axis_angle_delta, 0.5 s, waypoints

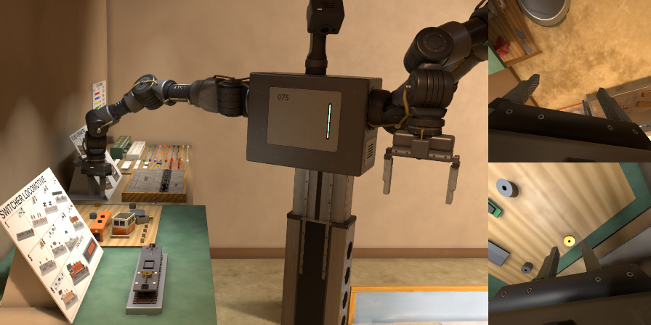R 57 -846 64, 0 0 -100, 6 -100 0, 41. L 439 366 349, 0 0 -100, 0 100 0, 110. Base. Camera 1477 489 605, -88 -44 -21, -45 89 4

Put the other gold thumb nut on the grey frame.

right position: 0.0 0.1 -3.8; rotation: -0.34 0.69 -0.64 0.4
left position: 0.0 0.0 0.0
base: 0.0 0.0 0.0
